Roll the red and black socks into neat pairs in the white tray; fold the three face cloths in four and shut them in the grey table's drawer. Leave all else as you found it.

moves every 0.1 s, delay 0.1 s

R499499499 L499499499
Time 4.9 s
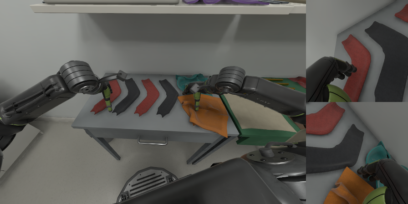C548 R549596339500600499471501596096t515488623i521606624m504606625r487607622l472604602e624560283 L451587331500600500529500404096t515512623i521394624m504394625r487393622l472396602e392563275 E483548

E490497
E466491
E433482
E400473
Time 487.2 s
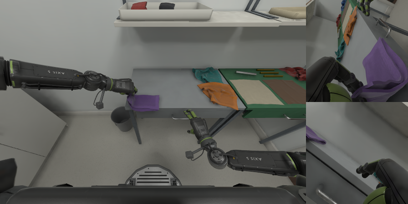C549 R552631323488574566487433573096t515488623i524606624m506606625r490540566l479539560e627578258 L472605355509586550401511500002t515465626i524449626m508447627r490457556l478458551e398522291 E500550

L510496499500500509500
L509496499500500508500e522483506
L509497499500500508500e518488505
L510496499500500508500e520488505
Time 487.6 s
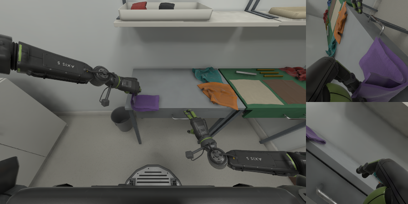C549 R552632323488574566487433573096t515488623i524606624m506606625r490540566l479539560e627578258 L476604355498587550400498500002t515465626i524449626m508448627r490457556l478458551e408514294 E500550

Re500498504 L511496499500499509500e523487505
L513497499500499510500e528487506
L514497500500500511500e533485505
L515497500500500511500e536485504
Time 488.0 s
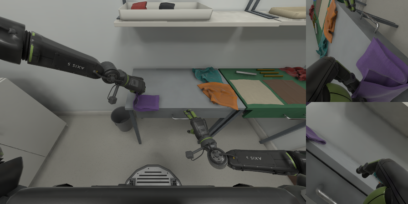C549 R551631323488574566487433573096t515488623i524606624m506606625r490540566l479539560e627577259 L482603355483585550402481500002t515465626i524449626m507448627r490457556l478458551e420508296 E500550

L515498499500500511500e535489504
L515499499500500511500e531494505
L514502499500500511500e527500507
L514504499500500511500e524504508
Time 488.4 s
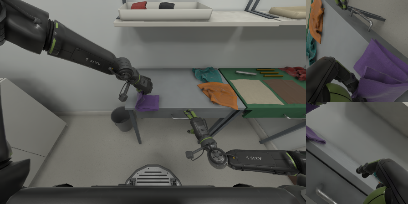C549 R551631323488574566487433573096t515488623i524606624m506606625r490540566l479539560e627577259 L487603355471582550406466500002t515465626i524449626m507448627r490457556l478458551e433505299 E500550

L514505499501500511500e521507509
L514506499501500510500e519510509
L513506499500500510500e519512509
L512507499500500510500e518514509
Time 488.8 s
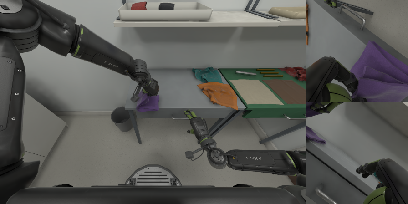C549 R551632323488574566487433573096t515488623i524606624m506606625r490540566l479539560e627577259 L493606355458576550412452500002t515466626i524449626m507448627r490457556l478458551e442509302 E500550

L512507499500500509500e517515509
L511508499500500509500e517516509
L511509499500500509500e518517509
L511510499500500509500e520518508
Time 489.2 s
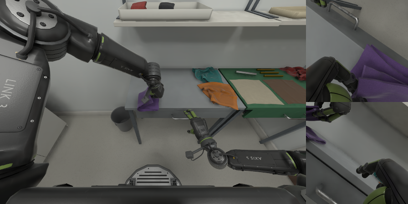C549 R551631323488574566487433573096t515488623i524606624m506606625r490540566l479539560e627577259 L498610355448570550420440500002t515466626i524450626m507448627r490457556l478458551e449516306 E500550

L510510500500500509500e521517506
L508511499500500508500e520517505
L507511499501500507500e517517505
L504508499501500505500
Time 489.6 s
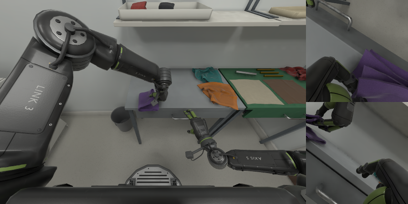C550 R551631323488574566487433573096t515488623i524606624m506606625r490540566l479539560e627577259 L502614355440562550428431500002t516466626i524450626m507448627r490457556l478458551e457523309 E500550

hold
hold
hold
hold
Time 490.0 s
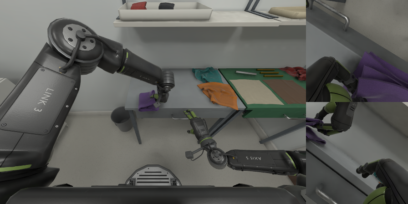C549 R551632323488574566487433573096t515488623i524606624m506606625r490540566l479539560e627577259 L502615355438561550429429499002t516466626i524450626m507448627r490457556l478458551e458525309 E500550

hold
hold
L498499499
hold
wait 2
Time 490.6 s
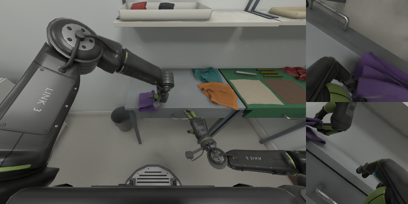C550 R551632323488574566487433573096t515488623i524606624m506606625r490540566l479539560e627577259 L502615355439561550429429500002t516466626i524450626m507448627r490457556l478458551e458524309 E500550

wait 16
L501501499
L502503499e499509503
L502505499e498511504
L502505499e499511504
L503504499e500510503
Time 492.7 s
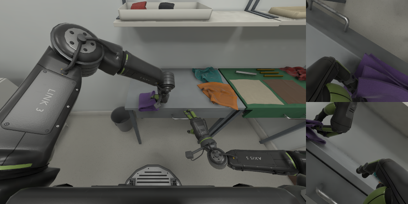C550 R551632323488574566487433573096t515488623i524606624m506606625r490540566l479539560e627577259 L503617355438561550429429500002t516466626i524450626m507448627r490457556l478458551e458528310 E500550

L502504499e499511503
Le500507502
hold
hold
